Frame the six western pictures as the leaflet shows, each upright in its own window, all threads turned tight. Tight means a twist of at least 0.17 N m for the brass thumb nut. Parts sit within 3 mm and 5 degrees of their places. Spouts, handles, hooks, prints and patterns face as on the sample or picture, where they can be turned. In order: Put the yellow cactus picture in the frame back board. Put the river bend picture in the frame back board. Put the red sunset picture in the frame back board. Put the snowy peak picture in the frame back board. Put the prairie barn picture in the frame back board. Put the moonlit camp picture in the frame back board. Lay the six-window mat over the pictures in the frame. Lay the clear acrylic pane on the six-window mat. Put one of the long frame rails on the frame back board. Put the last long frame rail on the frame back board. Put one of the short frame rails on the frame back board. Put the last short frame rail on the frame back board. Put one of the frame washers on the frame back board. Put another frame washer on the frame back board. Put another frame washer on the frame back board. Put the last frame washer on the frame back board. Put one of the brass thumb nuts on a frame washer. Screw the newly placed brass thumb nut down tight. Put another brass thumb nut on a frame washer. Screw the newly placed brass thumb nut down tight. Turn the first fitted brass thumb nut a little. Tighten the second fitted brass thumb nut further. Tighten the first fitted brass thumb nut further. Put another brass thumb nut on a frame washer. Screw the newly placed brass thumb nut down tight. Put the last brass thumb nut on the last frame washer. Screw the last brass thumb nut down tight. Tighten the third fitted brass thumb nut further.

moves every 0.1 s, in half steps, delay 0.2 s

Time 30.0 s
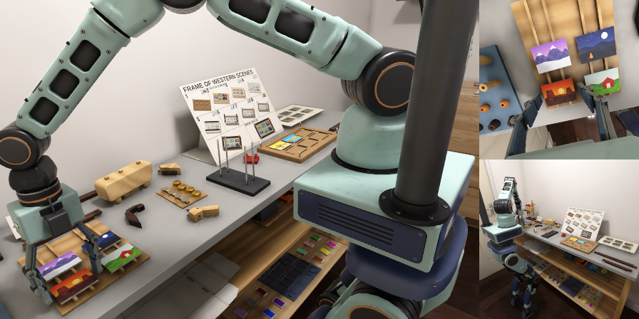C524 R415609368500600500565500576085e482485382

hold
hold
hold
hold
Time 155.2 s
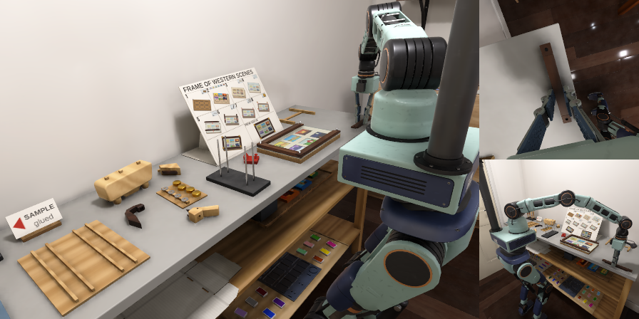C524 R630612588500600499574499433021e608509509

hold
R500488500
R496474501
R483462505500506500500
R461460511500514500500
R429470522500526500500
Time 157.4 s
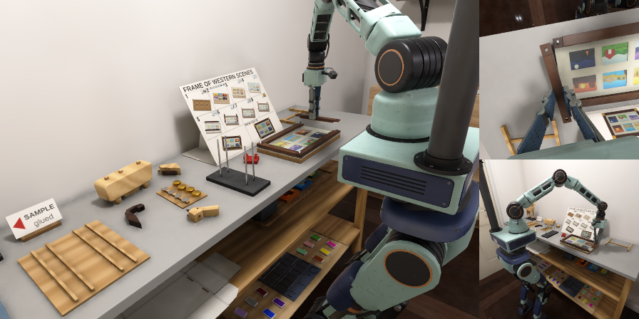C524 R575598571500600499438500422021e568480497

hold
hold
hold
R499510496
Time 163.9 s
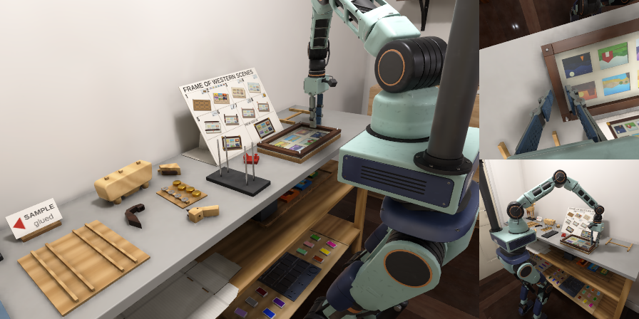C524 R576603568502600498434500425033e567482497

R429472426500448500500
R421474415498440500500
R416472410498436500500
R413472407498436500500
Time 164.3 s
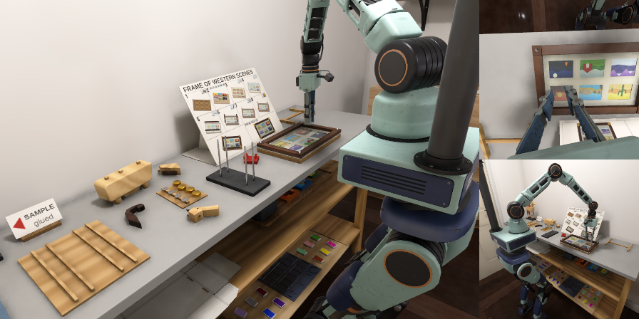C524 R565597556502600499458500409028e563471488

R411470405498434500500
R413472409500434500500
R411472407498434500500e498464445
R413472407498434500500e498470449
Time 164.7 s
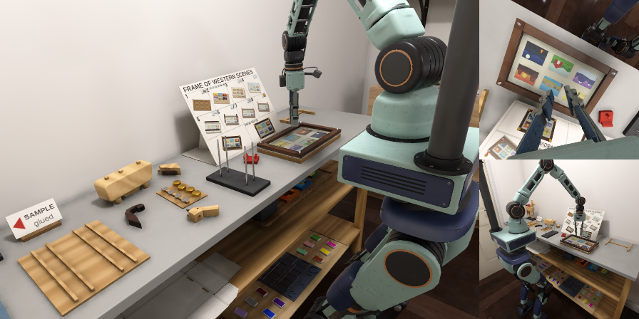C524 R546591536501600500506500400028e560460474

R415472408498436500500e495474452
R411470407498436500500e495478454
R411470407498436500500e494482458
R413468409498436500500e495486462
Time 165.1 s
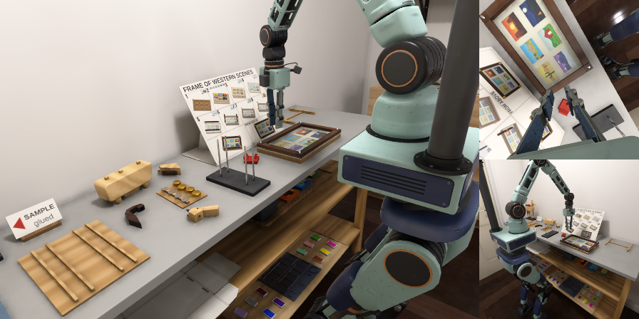C524 R527584516501600501554500416028e558452462

R413466407498434500500
R411466407498434500500
R413468409498436500500
R411474407498436500500
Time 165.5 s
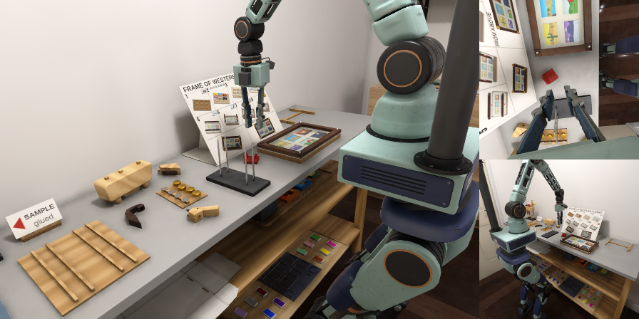C524 R507577496501600501588499452028e557449453

R411484407498436500500
R413508407498434500500
R418534412498438500500
R423560417498442500500
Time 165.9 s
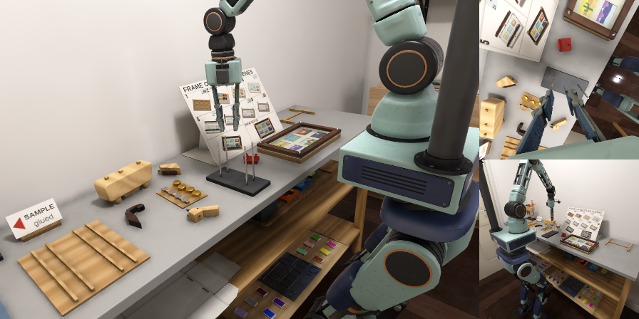C524 R488572475501600501600499500028e552449447

R429578426500448500500
R437586435500452502500
R441590438498456502500e430562507
R452578450498464502500e442558505
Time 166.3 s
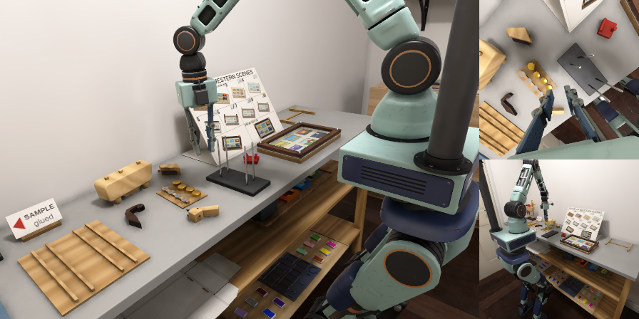C524 R471583458502600500590498543028e538458447

R462564460498472502500e455550498
R474546472500482502500e469536498
R485528485500488502500e482522499
R492514491
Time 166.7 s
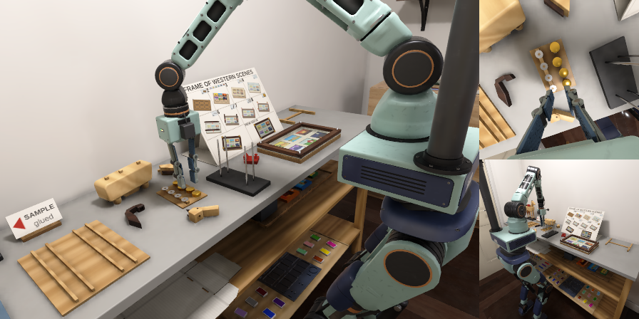C524 R460600446502600500574499567028e524471448

hold
hold
hold
hold
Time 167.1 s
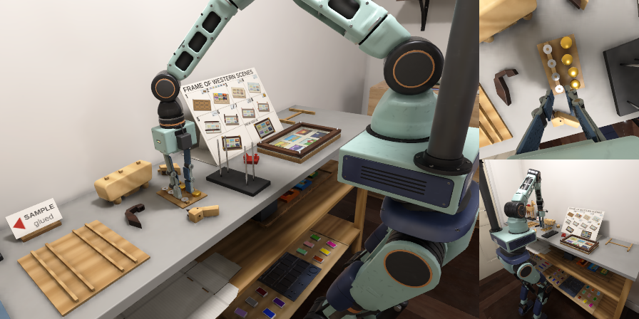C524 R458605443501600500570499571028e521475447

R498510502
R498520502
R498526502
R500524502
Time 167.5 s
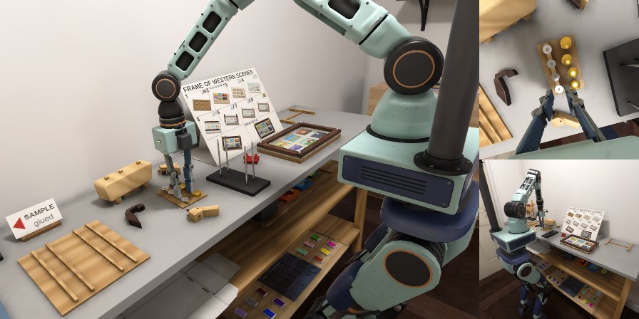C524 R458605444501600500570499571028e521475448

R500514502
R500504500
hold
R500500500500500500472
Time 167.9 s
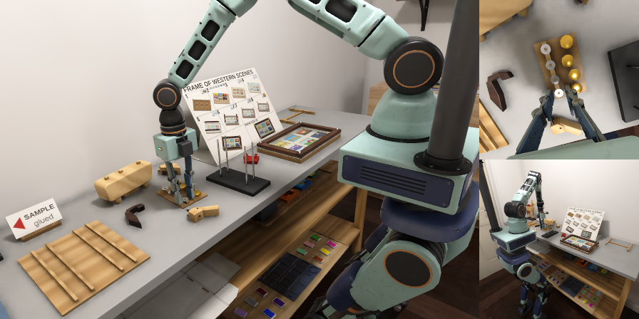C524 R457610444501600500570499571028e519478448

hold
hold
hold
hold
hold
